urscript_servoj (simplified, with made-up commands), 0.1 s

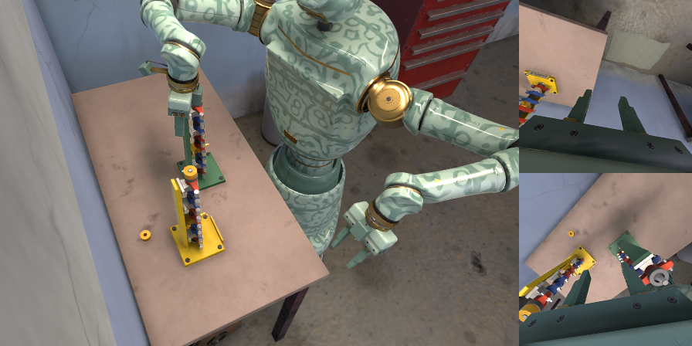R joints 121 21 -86 92 147 -127 -18, 513 -77 320, 7 -6 -100, -70 -72 0, 55. L joints 62 107 -53 136 104 -65 42, 405 401 205, 42 -9 -90, 21 98 0, 48. Torso joints 223. Base. Camera 869 511 1018, -46 -40 -80, -74 67 8
right: servoj([2.1041, 0.3671, -1.5000, 1.6114, 2.5619, -2.2174, -0.3205])
right: rq_move(127)
left: servoj([1.0777, 1.8747, -0.9193, 2.3770, 1.8079, -1.1420, 0.7317])
left: rq_move(144)
set_torso([0.223])
set_base([0.000, 0.000, 0.0000])

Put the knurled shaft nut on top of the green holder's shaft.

right: servoj([2.0381, 0.3394, -1.4991, 1.4961, 2.5044, -2.1652, -0.2807])
left: servoj([1.0740, 1.8691, -0.9258, 2.3738, 1.7977, -1.1382, 0.7323])
set_torso([0.226])
set_base([0.000, 0.000, 0.0004])
